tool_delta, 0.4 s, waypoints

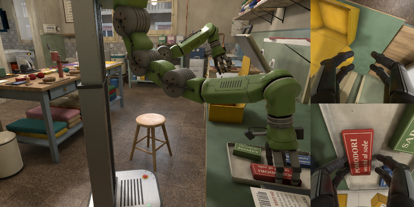R 367 375 476, 20 98 -5, 26 0 97, 66, tips 18 -41 147, 18 41 147, -18 41 146, -18 -41 147. L 414 201 1176, 33 89 -30, 3 31 95, 40, tips 19 28 147, 18 -28 147, -18 -28 147, -18 28 147. Base. Camera 1218, 0 33 94, 100 0 0

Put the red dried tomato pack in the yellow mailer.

R500500500500500500483t500510500i500490500m500490500r500510500 L500500500500500500499i500500500m500500500r500500500 B500500500
